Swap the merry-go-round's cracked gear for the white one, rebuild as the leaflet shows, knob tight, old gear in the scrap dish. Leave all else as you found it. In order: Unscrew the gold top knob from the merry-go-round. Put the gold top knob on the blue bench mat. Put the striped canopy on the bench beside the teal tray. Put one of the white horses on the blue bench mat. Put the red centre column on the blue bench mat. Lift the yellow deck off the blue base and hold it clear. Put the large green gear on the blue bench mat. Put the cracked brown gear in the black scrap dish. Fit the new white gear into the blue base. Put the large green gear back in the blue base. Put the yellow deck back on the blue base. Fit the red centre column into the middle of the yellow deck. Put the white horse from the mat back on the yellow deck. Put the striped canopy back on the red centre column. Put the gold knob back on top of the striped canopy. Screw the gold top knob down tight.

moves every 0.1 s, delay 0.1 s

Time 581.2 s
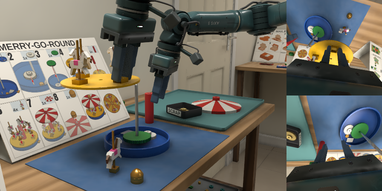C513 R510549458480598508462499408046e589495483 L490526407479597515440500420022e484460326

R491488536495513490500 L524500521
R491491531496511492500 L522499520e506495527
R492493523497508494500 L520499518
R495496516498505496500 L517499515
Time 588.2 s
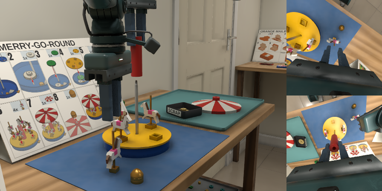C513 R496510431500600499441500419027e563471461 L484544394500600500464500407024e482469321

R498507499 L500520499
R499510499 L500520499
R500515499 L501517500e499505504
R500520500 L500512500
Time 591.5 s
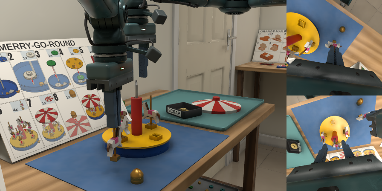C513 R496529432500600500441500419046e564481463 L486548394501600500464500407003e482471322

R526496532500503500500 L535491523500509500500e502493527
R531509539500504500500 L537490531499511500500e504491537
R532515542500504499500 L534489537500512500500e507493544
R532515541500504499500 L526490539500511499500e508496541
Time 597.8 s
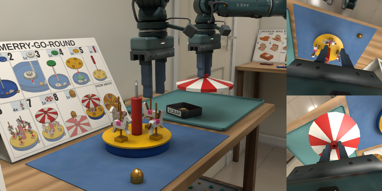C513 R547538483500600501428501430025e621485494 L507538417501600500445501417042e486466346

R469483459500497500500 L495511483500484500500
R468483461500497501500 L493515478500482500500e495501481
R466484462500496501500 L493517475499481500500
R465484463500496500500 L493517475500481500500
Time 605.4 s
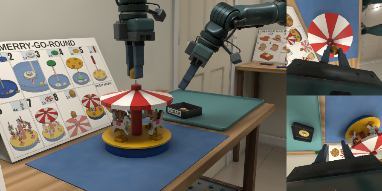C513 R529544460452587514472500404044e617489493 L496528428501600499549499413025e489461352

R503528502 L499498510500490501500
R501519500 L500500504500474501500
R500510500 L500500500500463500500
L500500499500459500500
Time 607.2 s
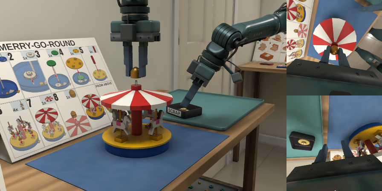C513 R530555461452587514472500404044e619494492 L496529431499600500590501457025e492460357

hold
L500503500500504500500
L500502500500522500500
L500502500500543500500e498505499
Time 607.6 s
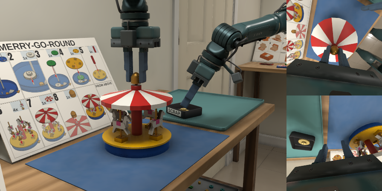C513 R530555461452587514472500404044e619494492 L497532431500600500589501455025e491462357

L500502500500554500500
L500502500500556500500
L500502500500557500500e498507499
L500502500500557500500
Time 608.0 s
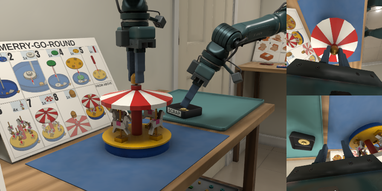C513 R530555461452587514472500404044e619494492 L497532431500600500541500409025e490464356

L500502500500558500500
L500502500500557500500e499505500
L500502500500557500500
L500502500500557501500
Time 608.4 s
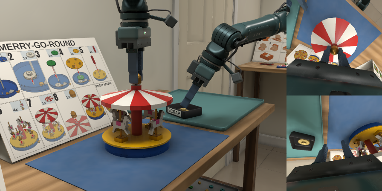C513 R530555461452587514472500404044e619494492 L497532431500600500461500408025e490467356

L500502500500557500500e499504500
L500502500500557500500
L500502500500557500500
L500502500500557500500e499505500
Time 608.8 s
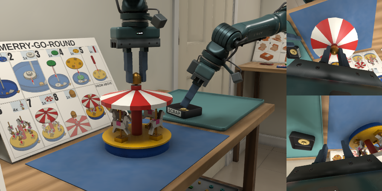C513 R530555461452587514472500404044e619494492 L497532431500600501407500464025e489468356

L500502500500556500500
L500502500500557501500
L500502500500557501500e499504499
L500502500500557500500
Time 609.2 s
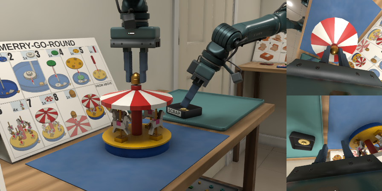C513 R530555461452587514472500404044e619494492 L497532431500600501410499543025e489471356

L500502500500557500500
L500502500500556501500e500501500
L500502500500558501500
L500502500500558501500
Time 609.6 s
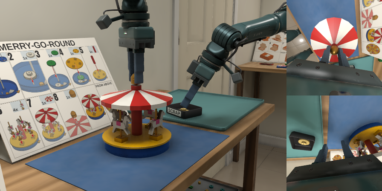C513 R530555461452587514472500404044e619494492 L497532431500600501459499591025e488472356

L500502500500557500500
L500502500500557500500e500502502
L500502500500557500500
L500502500500556500500
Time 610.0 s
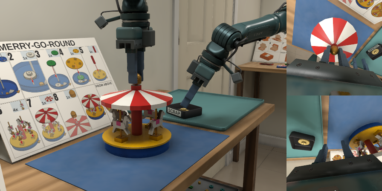C513 R530555461452587514472500404044e619494492 L497532431500600501549500587025e488473355

L500502500500557500500e500503502
L500502500500553500500
L500502500500534501500
hold
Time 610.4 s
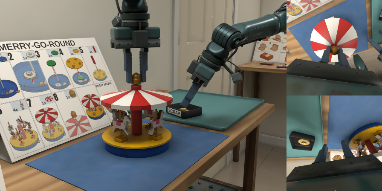C513 R530555461452587514472500404044e619494492 L497532431500600501596500527025e488474355

hold
hold
L500502500499500500510
L500502500499500500509
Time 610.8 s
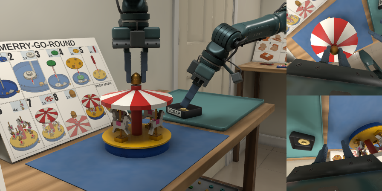C513 R530555461452587514472500404044e619494492 L497532431500600501599500515025e488474355

hold
hold
L500499500501488500500
L500498500501466500500
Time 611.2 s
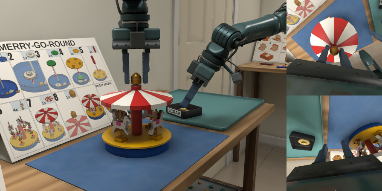C513 R530555461452587514472500404044e619494492 L497533431500600500599500517034e488475356

L500498500500450500500e501495501
Re500497501 L501499500500444500500
L501499500500443500500
L500500499500443500500
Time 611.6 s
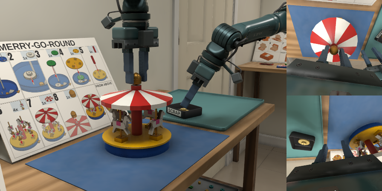C513 R530555462452587514472500404044e619494493 L497532431500600501564500577034e488473356

L499501499500442500500
L500500500500443500500e501495501
L500500500500443500500
L500500500500443500500
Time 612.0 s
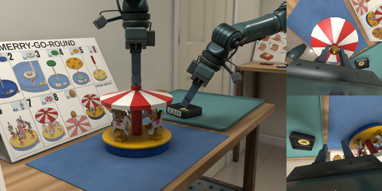C513 R530555461452587514472500404044e619494493 L497532431499600500487500599034e488472356

L500500500500442499500e500498499
L500500500501443500500
L500500500500443500500e501494500
L500500500500443500500
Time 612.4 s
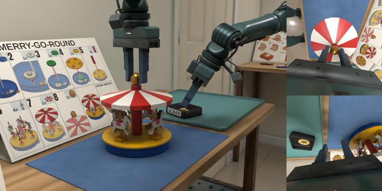C513 R530555461452587514472500404044e619494493 L497532431499600501418499557034e489471356

L500499501500443500500
L500500500500443500500e501495501
L500501500500443500500
L500500500501443500500
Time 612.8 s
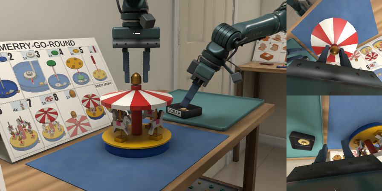C513 R530555461452587514472500404044e619494493 L497532431499600500402499479034e489469356

L500500500500443499500e501495499
L500500500500443499500
L500500500500442500500
L501500500500442500500e501495499
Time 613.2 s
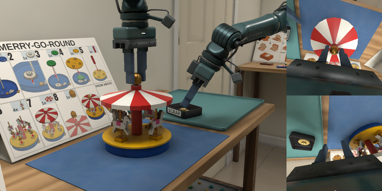C513 R530555461452587514472500404044e619494493 L497532431500600500450500414034e489467356

L500500500500443500500
L500500500500444500500e502493501
L500500500500455500500
L500500500500478500500
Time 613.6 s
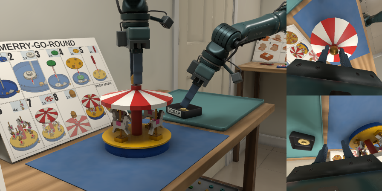C513 R530555461452587514472500404044e619494493 L497532431500600500528500404034e490465356

hold
hold
L500500500500500500500
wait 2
L500500500500500500466
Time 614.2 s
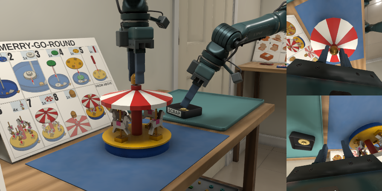C513 R530555461452587514472500404044e619494493 L497532431500600500539500408034e490464357

hold
hold
hold
hold
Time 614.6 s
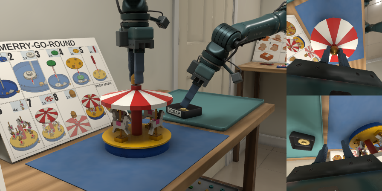C513 R530555461452587514472500404044e619494493 L497532431500600500539500408025e490464357

hold
L500500499500513500500
L501501500500535500500e499503499
L501502500500550500500
L501502500500556500500
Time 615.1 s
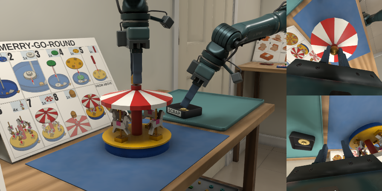C513 R530555461452587514472500404044e619494493 L497532431499600500508500400025e490465356

L501502500500557500500e499504499
L501502500500558500500
L500502500500557500500
L500502500500557500500e498506498
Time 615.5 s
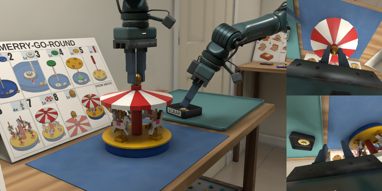C513 R530555461452587514472500404044e619494493 L497532431499600500432500427025e490467356

L500502500500557500500
L500502500500557500500
L500502500500557500500e499505499
L500502500500556500500
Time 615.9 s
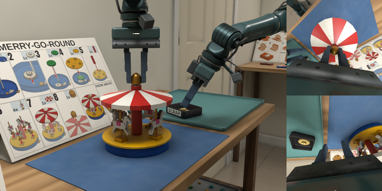C513 R530555461452587514472500404044e619494493 L497532431500600501400500501025e489470356

L500502500500556500500e500502501
L500502500500557500500
L500502500500557501500
L500502500500558500500e500503502
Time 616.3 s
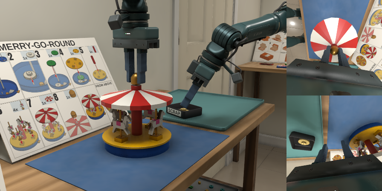C513 R530555461452587514472500404044e619494493 L496533431500600501432499573025e489471355

L500502500500557500500
L500502501500557501500
L500502501500557501500
L500502501500557500500e500502501
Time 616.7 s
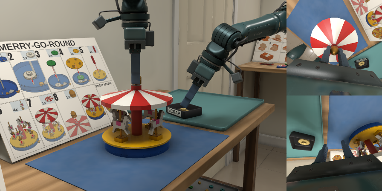C513 R530555461452587514472500404044e619494493 L496533431500600500508500600025e488473356

L501502501500557500500
L501502501500557500500
L501502501500558500500e500502500
L501502501500557500500
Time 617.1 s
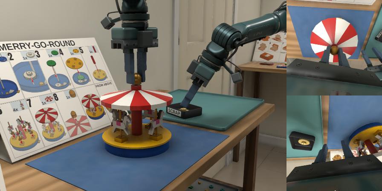C513 R530555461452587514472500404044e619494493 L496533431500600500579500561025e488474356

L501502501500544500500
L501502501500522500500
L501502500500507500510
hold
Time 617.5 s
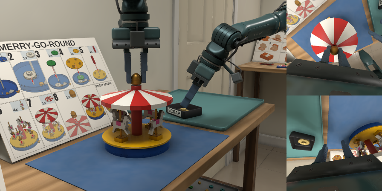C513 R530555461452587514472500404044e619494493 L497533431500600500599500515025e488475356

hold
hold
L499499500500487500500
L499498500500465500500e500497499
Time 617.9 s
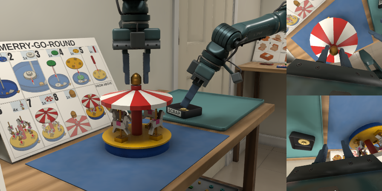C513 R530555461452587514472500404044e619494493 L497533431500600500599500516035e488475356

L500498500500449500500
L501499500500444500500e501494501
L500500500500443500500
L500500500500443500500
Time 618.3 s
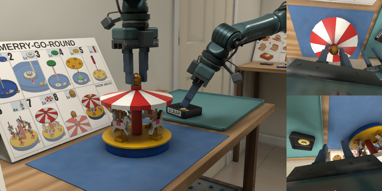C513 R530555461452587514472500404044e619494493 L497533431500600500564500577035e488473356

L500500499500444500500
L500500500500443500500e501495501
L500500500500442500500
L500500500500443500500
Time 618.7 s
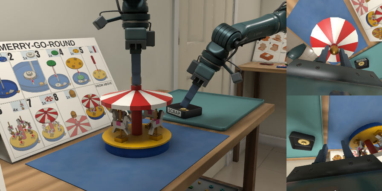C513 R530555461452587514472500404044e619494493 L497533431500600500486500599035e488472356

L500500500500443500500e500497499
L500500500500442500500
L500500500500443500500e501494500
L500501500500443500500
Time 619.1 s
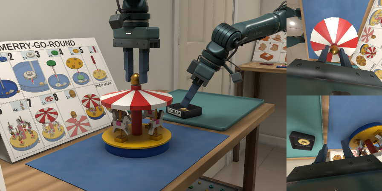C513 R530555461452587514472500404044e619493493 L497532431499600500418499557035e489471356

L500499500500443500500
L500499500500443500500e501495500
L500500500501443500500
L500500500501443500500
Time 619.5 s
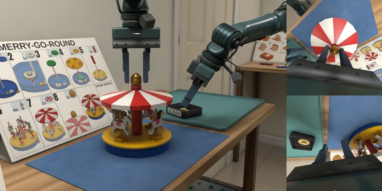C513 R530555461452587514472500404044e619494493 L497532431499600500402499478035e489469356

L500500500500443499500e501495500
L500500500500443499500
L500500500500443500500
L500500500500443500500e502493501
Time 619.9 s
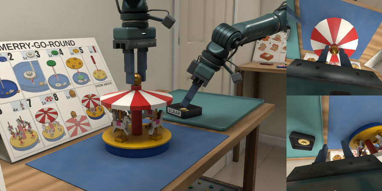C513 R530555462452587514472500404044e619493493 L497533431500600500450500414035e489467356

L500500500500443500500
L500500500500443500500
L500500500500456500500
L500500500500477500500
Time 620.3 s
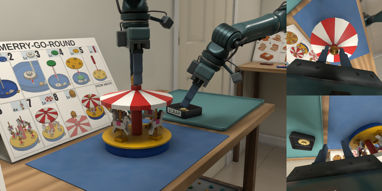C513 R530555461452587514472500404044e619494493 L497533431500600500528500404035e490465357

hold
hold
hold
L500500500500501500465
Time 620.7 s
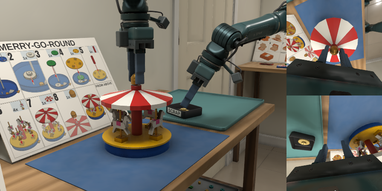C513 R530555461452587514472500404044e619494493 L497533431500600500539500408035e490465357

hold
hold
hold
L500501500500512500500e500499498
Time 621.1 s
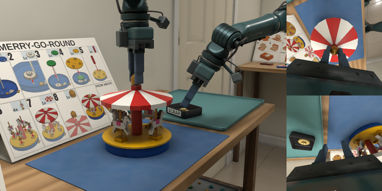C513 R530555461452587514472500404044e619494493 L497533431499600500538500408025e490465357

L501501500500534500500
L501502500500551500500e499504499
L501502500500557500500
L501502500500557500500
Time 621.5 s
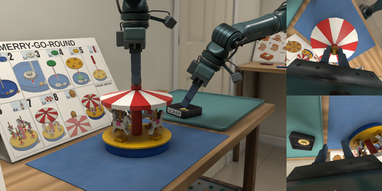C513 R530555461452587514472500404044e619494493 L497533431499600500488500401025e490466356

L500502500500557500500e498506499
L500502500500557500500
L500502500500558500500e499504500
L500502500500558500500
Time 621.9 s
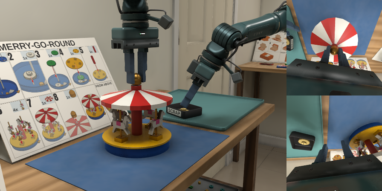C513 R530555461452587514472500404044e619493493 L497533431499600501419500441025e489468356

L500502500500558500500
L500502500499557500500e500504501
L500502500499556500500
L500502500500557500500
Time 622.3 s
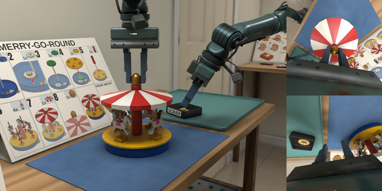C513 R530555461452587514472500404044e619494493 L497533431500600500402500520025e489470356

L500502500500558500500e499504499
L500502500500557500500
L500502501500558500500
L500502501500557500500e500503501
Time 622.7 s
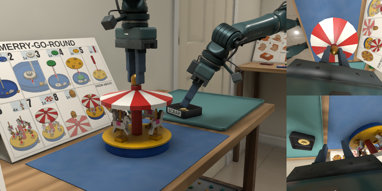C513 R530555461452587514472500404044e619494493 L496533431500600500448500586025e489471356

L500502501500558501500
L500502501500558501500
L501502501500557500500e500502500
L501502501500558500500
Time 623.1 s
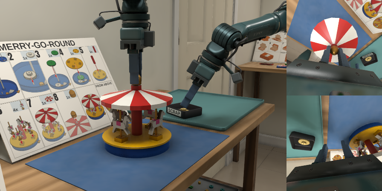C513 R530555461452587514472500404044e619494493 L496533431500600500528500596025e488473356

L501502501500558500500
L501502501500557500500
L501502501500556500500e500503501
L501502501500545500500
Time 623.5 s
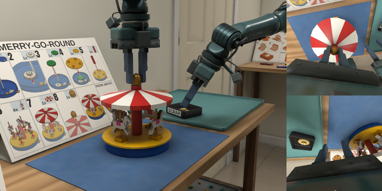C513 R530555461452587514472500404044e619494493 L497533431500600501585500553025e488474356

L501502501500523500500
L501502501500507500510
L501502501500501500509
hold
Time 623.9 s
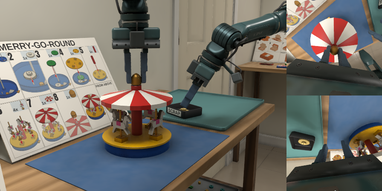C513 R530555461452587514472500404044e619494493 L497533431500600500599500514025e488475356

hold
hold
hold
L499500499500487500500
